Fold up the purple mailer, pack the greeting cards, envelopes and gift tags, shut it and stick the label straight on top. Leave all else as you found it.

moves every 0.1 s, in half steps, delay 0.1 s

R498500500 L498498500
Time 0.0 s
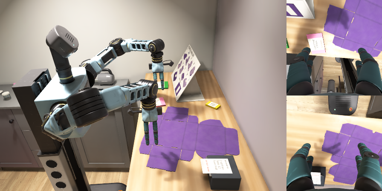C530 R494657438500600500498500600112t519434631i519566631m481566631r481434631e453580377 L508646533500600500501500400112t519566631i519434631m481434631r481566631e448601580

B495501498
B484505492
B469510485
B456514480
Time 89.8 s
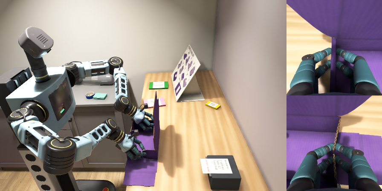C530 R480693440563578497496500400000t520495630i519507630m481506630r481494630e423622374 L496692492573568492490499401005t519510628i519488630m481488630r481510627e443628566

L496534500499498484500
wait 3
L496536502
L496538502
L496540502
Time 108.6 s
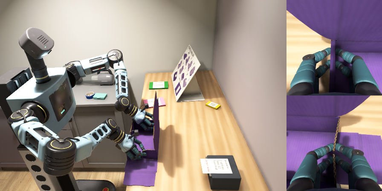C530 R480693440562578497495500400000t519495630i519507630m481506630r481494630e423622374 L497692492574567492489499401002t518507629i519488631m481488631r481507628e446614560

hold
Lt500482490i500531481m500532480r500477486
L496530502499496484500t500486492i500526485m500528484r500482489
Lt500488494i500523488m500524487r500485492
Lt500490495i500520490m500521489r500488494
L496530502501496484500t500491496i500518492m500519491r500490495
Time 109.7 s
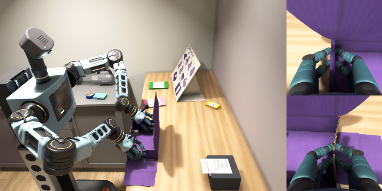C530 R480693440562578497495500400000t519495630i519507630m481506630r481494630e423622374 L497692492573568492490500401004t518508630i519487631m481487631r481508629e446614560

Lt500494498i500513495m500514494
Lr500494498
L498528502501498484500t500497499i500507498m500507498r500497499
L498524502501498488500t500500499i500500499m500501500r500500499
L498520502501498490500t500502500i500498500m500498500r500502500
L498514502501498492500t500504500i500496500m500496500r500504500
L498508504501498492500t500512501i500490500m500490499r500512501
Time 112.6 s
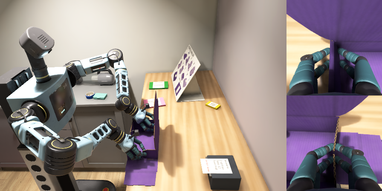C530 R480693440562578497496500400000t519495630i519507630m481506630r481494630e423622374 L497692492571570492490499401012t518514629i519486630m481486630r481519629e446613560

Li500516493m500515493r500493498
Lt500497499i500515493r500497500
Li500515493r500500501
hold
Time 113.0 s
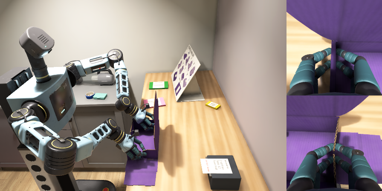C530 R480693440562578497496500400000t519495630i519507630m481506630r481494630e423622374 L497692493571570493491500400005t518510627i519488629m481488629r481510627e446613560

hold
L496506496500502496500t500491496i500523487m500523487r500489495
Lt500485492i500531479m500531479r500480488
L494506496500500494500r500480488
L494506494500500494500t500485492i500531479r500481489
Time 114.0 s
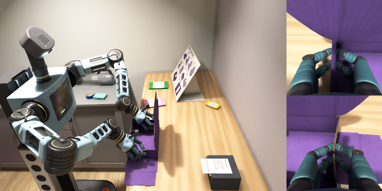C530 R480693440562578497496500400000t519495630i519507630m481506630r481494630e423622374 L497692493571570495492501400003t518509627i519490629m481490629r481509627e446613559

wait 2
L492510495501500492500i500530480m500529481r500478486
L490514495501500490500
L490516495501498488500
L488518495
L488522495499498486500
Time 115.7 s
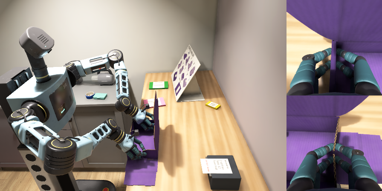C530 R480693440562578497496500400000t519495630i519507630m481506630r481494630e423622374 L497693493572569497493503400003t518510627i519490629m481490629r481510627e446613558

Lt500491496i500521488m500520488r500487493
hold
Lm500520489
hold
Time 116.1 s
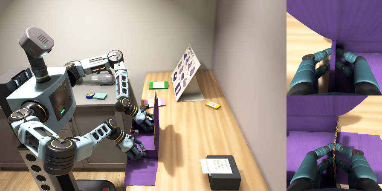C530 R480693440563578497496500400000t519495630i519507630m481506630r481494630e423622374 L497693493572569499495504400003t518510627i519490629m481490629r481510627e447614557

hold
R500502500t499521487i500469479m500469478r500531477 L496520500499502488500t500492497i500519489m500518490r500489495
R498502498500502500500t499519489i500471482m500472481r500529481 L496518500497504490500t500493497i500518490r500490495
R498500496t499517490i500473484m500474483r500527482 L498516500495506492500m500517491r500491496
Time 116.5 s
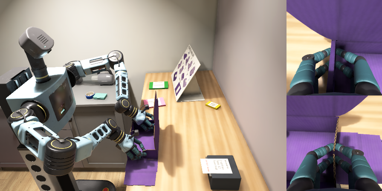C530 R480693439563578497496500400000t519495630i519507630m481506630r481494630e423622374 L497693493573568501496505400004t519509627i519489629m481489629r481509626e447614556

R498500496500504498500t500516491i500474485m500475484r500526484 L498514500495506492500t500494497r500492496
R498500496i500475486m500476486r500525485 L498516500
R500500496500504498500t500515492i500476487r500524486 L496516500495506490500i500517491
R500498494m500477486 L496518500t500495498m500517492
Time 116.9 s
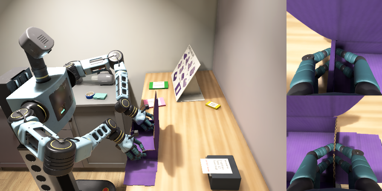C530 R480693439563578496494500400000t519495630i519508631m481506630r481493630e422622374 L497693493573568500496504400004t519509627i519489629m481489629r481509626e447614556

R500498494500504500500i500477487m500477487r500523486 L496520502r500493497
L496522502497506490500m500517492
Rt500514492m500478487 L496524502
hold
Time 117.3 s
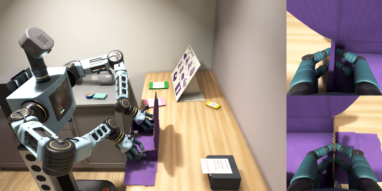C530 R479693438562578495492500400000t519495630i519508631m481506630r481493630e422622374 L497693492573568499496504400004t519509627i519489629m481489629r481509626e447614557

Rt500514493r500523487
Ri500478488 Lm500516492
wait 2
Rt500507497i500488495m500489495r500512494 L498518502495506492500t500497499i500509496m500509496r500496498
Rt500500499i500499500m500501500r500500499 L498514500494508496500t500501500i500501500m500501500r500501500
Rt500498500i500502500m500502500r500498500 L498508500494508498500t500502500i500498500m500498500r500502500
Rt500496500i500504500m500504500r500496500 L500502502496508500500t500504501i500497500m500497500r500504501
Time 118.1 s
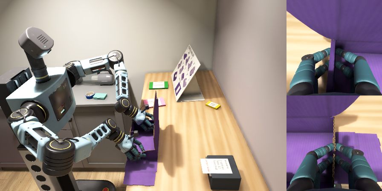C530 R479693438562578495492500400000t519494630i519508631m481507630r481492630e422622374 L497693492572569499495503400005t519509627i519488630m481487629r481509626e447614557

Rt500490500i500510499m500510500r500490500 L502496504496506498500t500503500r500503500
Rt500488500i500511499m500511500r500489500 L502492504496506498500r500501500
Rt500491501i500507500m500511501r500492501 L500492504496504498500
Rt500496501m500505501 L500494502
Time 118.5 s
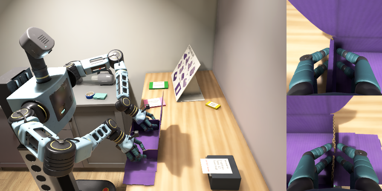C530 R480693438562578495492500400015t519485630i519516631m481515631r481485630e422622373 L497693492571571496492502400012t519513628i519484630m481484630r481513627e446613558

Li500501499
Rm500499500 Li500502499m500502499r500498499
Lr500497499
hold
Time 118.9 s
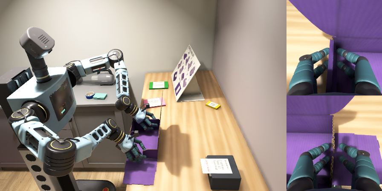C530 R480693438563578495492500400022t519481631i519519631m481520631r481480631e422622373 L497692492571570494491501400013t519513627i519484630m481483630r481514627e446613559

Lm500503499
Lr500496499
R496498500 L496498500i500503499
hold
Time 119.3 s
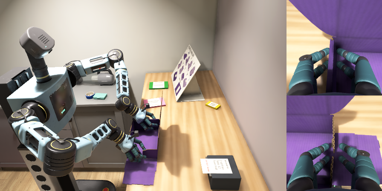C530 R480693438562578495492500400022t519481631i519519631m481519631r481480631e422622373 L497692492571570494491501400013t519513627i519484630m481483629r481513627e446613560

Lm500503499
hold
Lm500503499
hold
Lm500504499
L498498504t500503504i500496502m500497502r500507504
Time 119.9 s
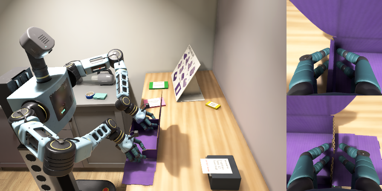C530 R480692438562578495492500400022t519481631i519519631m481519631r481480631e422622373 L497692492571570494491501400012t519513627i519485629m481484629r481512627e446613559

L498498506500502500500m500496502r500508504
L499498508t500501503
Lt500497501
L500502504t500495500
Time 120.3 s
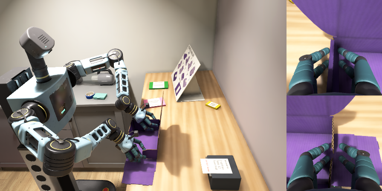C530 R480692438563578495492500400022t519481631i519519631m481519631r481480631e422622373 L497692493571570494490501400018t519515631i519481631m481481631r481520631e446613560

Lt500495500
L498504502500500498500t500494497i500510497m500510497r500490497
L498504502t500490495i500518493m500518493r500482494
L498504502t500486492i500525488m500525488r500476489
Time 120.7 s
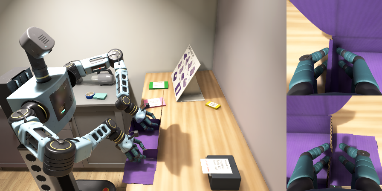C530 R480693438563578495492500400022t519481631i519519631m481519631r481480631e422622373 L497692493571570494490501400011t519511631i519484631m481483631r481516630e445613560

Lt500487493
Lt500486492i500519490m500520490r500486493
Lt500486493m500520490
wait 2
L498502502498502502500
L498504502498504506500
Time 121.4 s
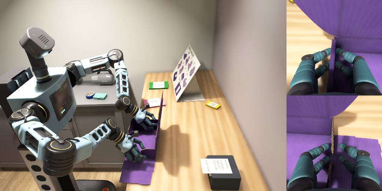C530 R480693438562578495492500400022t519481631i519519631m481519631r481480631e422622373 L497692493571570494490501400003t519509629i519489629m481488629r481508627e446613560

L498506504493506508500
L498506504492508505500e492496519
L498506504492508499500
L496506504494504494500
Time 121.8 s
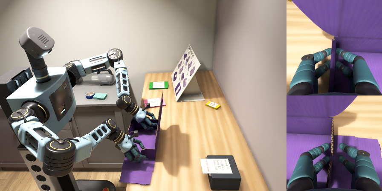C530 R480692438563578495492500400022t519481631i519519631m481519631r481480631e422622373 L497692493569572491488499401003t519509629i519489628m481488629r481508628e445613562

hold
hold
R498500502
hold
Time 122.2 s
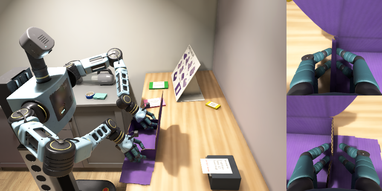C530 R480693438563578495492500400022t519481631i519519631m481519631r481480631e422622373 L497692493570571489486498401003t519509629i519489628m481488629r481508628e445612563

hold
L498508502498500494500
Rm500501500 L498510502501498492500
L498514502501498490500
L498516502499498490500
L498520502497498488500t500487493i500520489m500521489r500484491
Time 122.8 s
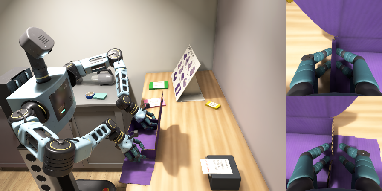C530 R479693438563578495492500400022t519481631i519519631m481519631r481480631e422622373 L497692493570570490487499401003t519509629i519489628m481489629r481508628e445613562

L498522502497500486500
Rm500499500 L498522502497500484500
hold
hold
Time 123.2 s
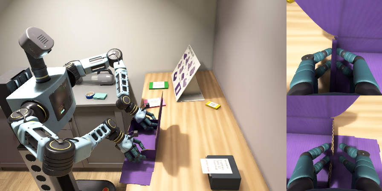C530 R479693438563578495492500400022t519481631i519519631m481520631r481480631e422622373 L497692493571570490487499401003t519509629i519490628m481488629r481508628e445613562

hold
hold
R508498501500502502500
R518500501500504502500
R526500504500506504500
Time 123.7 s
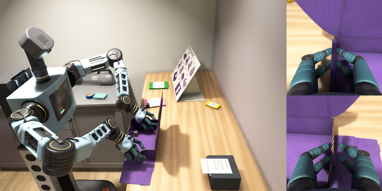C530 R480693438562578495492500400022t519481631i519519631m481519631r481480631e422622374 L497693493571570490487499401003t519509629i519490628m481488629r481508627e445613562

R528502504500508504500
R526506504500508504500 L498522502497498482500
R522510500502508504500 L500522502498498480500
R516516499 L500522502498498476500
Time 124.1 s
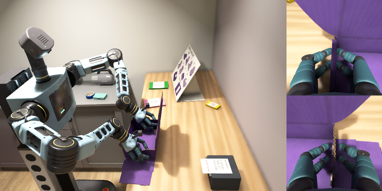C530 R484693438560579492488500401022t519481631i519519631m481519631r481480631e424622376 L497692493571570490487499401003t519509629i519490628m481488629r481508627e445613562

R510520499 L500524504496498476500
R506522498500502502500m500501500
hold
Rm500500501 L500528504
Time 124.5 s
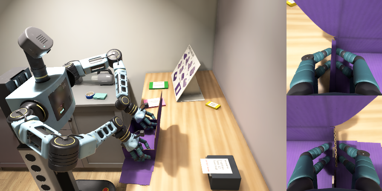C530 R485693438559580491485500401022t519481631i519519631m481519630r481482630e425622377 L497692493574567489486499401003t518509629i519489629m481488629r481508627e445614562

Rm500499501
hold
Rr500497502
Rm500498502 L498530506
L498532506497496484500
Rr500496502 L498536506
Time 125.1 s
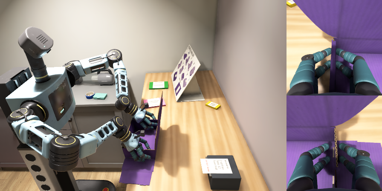C530 R485694439559581491485500401022t519481631i519519631m481520630r481482630e426622378 L497692493574566488485499401003t518508628i519489629m481488629r481508627e445614562

L498538506
L495542508495494484500
Rr500496502 L495544508495494484500
hold
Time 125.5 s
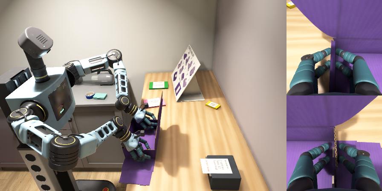C530 R485694438559580490485499401022t519481631i519519631m481519631r481482631e426622378 L497692493575565488484499401004t518507628i519488629m481487629r481507627e445614562

L495546510
hold
Rr500495502
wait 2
L495550512
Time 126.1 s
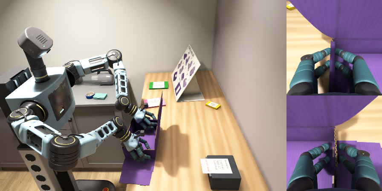C530 R485693438559580490485499401022t519481631i519519631m481519631r481482631e426622378 L497691492575564487483500401004t518507628i519487629m481487629r481506627e445615562

L495552512
Rr500494502 L495554514
L495556514
hold
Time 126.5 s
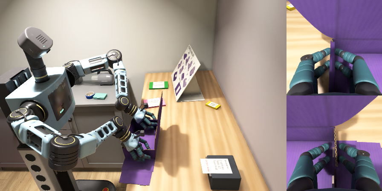C530 R485693438559580490485499401022t519481631i519519631m481519631r481482631e426622378 L497691492576564487483500401004t518506628i519486629m481486629r481506627e445615562

hold
R506512498502500504500r500494502
R504502498503500508500t500504500i500496500m500496500r500500501
R502490498503500510500t500504499i500494498m500493498r500506498
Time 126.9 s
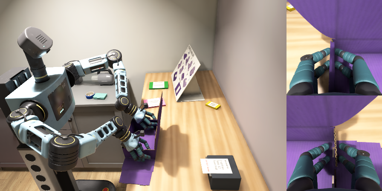C530 R485693438558581490485499401022t519481631i519519631m481519631r481482631e426622378 L497691492576564486482500402004t518506627i519486629m481486629r481506627e445615562

R498482500503500510500t500509497i500487495m500485494r500514495
R498482500t500513495i500480492m500479491r500522491
Rt500513494i500480491m500479490r500521490 L494556520
Rt500510496i500483492r500517492
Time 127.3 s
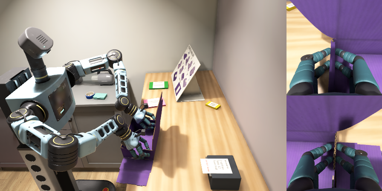C530 R484691438554584492485500401004t519490628i519510628m481507628r481491628e425621377 L497691491575564485481499402003t518507628i519487629m481487629r481506627e445615562

R504500502500500502500
R504502500500500500500 L504502500500500500500
hold
Rt500505498r500517491 L504502500
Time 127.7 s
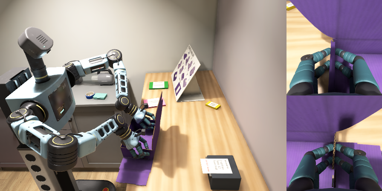C530 R484691438553584492484500401000t519494627i519508628m481506627r481492628e425621377 L497692491574566485481499402003t519507628i519487629m481487629r481507627e445614563

Rm500485492
hold
Rt500507497i500482491m500483491r500519490
Rt500508496i500481490m500482490r500521488
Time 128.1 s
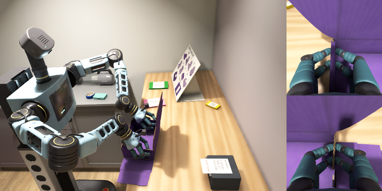C530 R485691438554584492484500401000t519494627i519508628m481506627r481492628e425621377 L497691492574566486481499402003t519507628i519488629m481488629r481507627e445614563

hold
R496506504498500496500i500481489m500482489
R494508504497500490500
R492512503497498488500
R492512503497498486500
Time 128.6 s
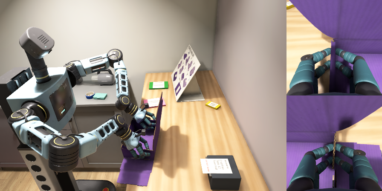C530 R485691438555583491484500401000t519494627i519508628m481506627r481492628e425621377 L497691491574566486481499402003t519507628i519488629m481488629r481507627e445614563

hold
hold
hold
hold
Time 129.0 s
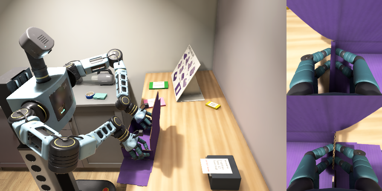C530 R484692438560579491484500401000t519494627i519508628m481506627r481492628e425622376 L497691491574566486481499402003t519507628i519488629m481488629r481507627e445614563

hold
R498506504498500498500t500513493i500473483m500474483r500528481 L502506502498502494500t500483491i500529483m500529482r500477485
R496508504498500496500t500515492i500472481m500473481r500530479 L502508502496504494500t500482490i500531481m500531480r500475483
R496510504498498494500i500471480m500473480r500530478 L502512502497504492500
R496510504 L500516500m500531480
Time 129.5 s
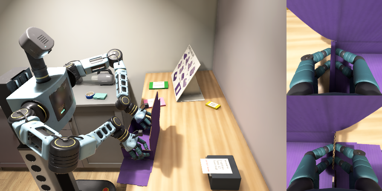C530 R484692438561578490484500401000t519494627i519507628m481505627r481492628e425622377 L497691491574566485481499402003t519507628i519488629m481488629r481507627e445614563

R496510504498498496500 L500520500497502490500
Rm500473480 L500524500i500532480
hold
hold
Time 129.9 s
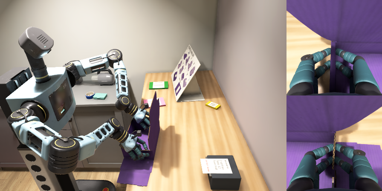C530 R484693438564576490484500401000t519494627i519507628m481505627r481493628e425623377 L497692491574565485481499402003t519507628i519488629m481488629r481507627e445614563

hold
Rt500511494i500477486m500479486r500524485
Rt500504498i500492496m500492496r500509496
Rt500499500i500501500m500501500r500499500
Rt500497500i500503500m500503500r500497500
R498508502500500502500t500495500i500504500m500505500r500495500
